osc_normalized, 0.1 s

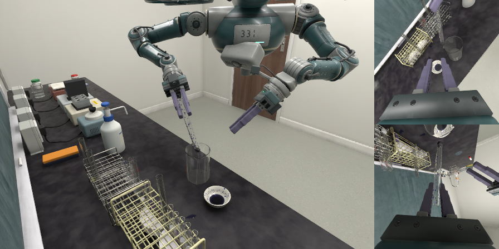R 383 -215 268, 84 33 -44, -22 94 27, 16. L 401 -67 229, 21 -71 -68, -96 0 -29, 22. Camera 958 -132 530, -88 -12 -46, -11 99 -4

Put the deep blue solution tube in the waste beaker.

[-0.049, 0.021, -0.002, -0.060, -0.052, 0.066, 0.70, 0.000, 0.000, 0.000, 0.000, 0.000, 0.000, 0.44]
